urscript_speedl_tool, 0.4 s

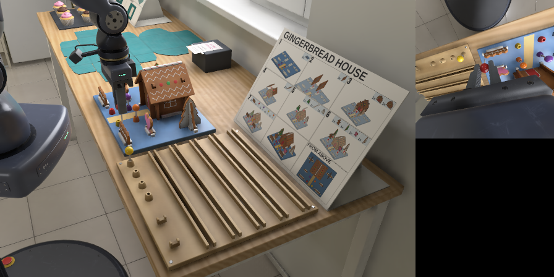R -212 496 863, 1 100 -2, -44 2 90, 19. Base. Camera 620, 0 57 83, 100 -1 0

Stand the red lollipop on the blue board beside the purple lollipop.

speedl(in_tool([-0.015, 0.233, 0.040, -0.02, 0.00, 0.00]), a=5)
rq_move(217)
set_base([0.000, 0.000, 0.000])
